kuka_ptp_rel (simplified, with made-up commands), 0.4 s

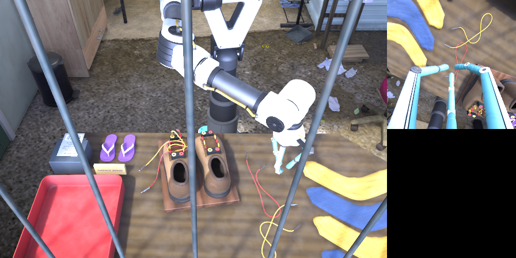R joints 96 11 -103 57 -75 82 -35, 631 46 983, -4 8 -100, -20 -98 -7, 17, tips 0 -15 199, 13 8 199, -13 7 199. Torso joints 390. Base. Camera 1241 -305 1835, -69 8 -72, 14 99 -2

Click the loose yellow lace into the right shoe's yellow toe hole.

PTP_REL {A1 -2.06, A2 -5.10, A3 0.04, A4 -7.70, A5 -2.89, A6 0.47, A7 -31.36}
GRIP(17.0)
